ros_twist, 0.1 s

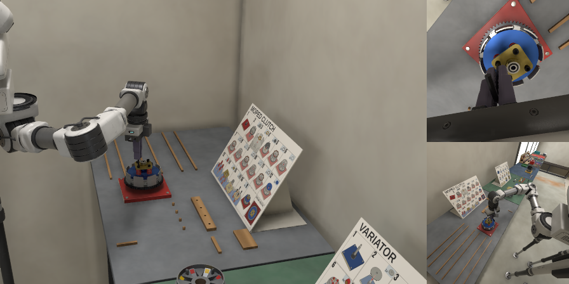R 605 12 143, -1 1 -100, 48 88 1, 5. Base. Camera 347 -1602 903, 28 87 -40, 95 -30 3

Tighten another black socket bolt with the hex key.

twist: {linear: {x: 0.000, y: 0.000, z: 0.000}, angular: {x: 0.00, y: 0.00, z: 0.00}}
gripper: {position: 0.000}
cmd_vel: {linear: {x: 0.000, y: 0.000}, angular: {z: 0.00}}
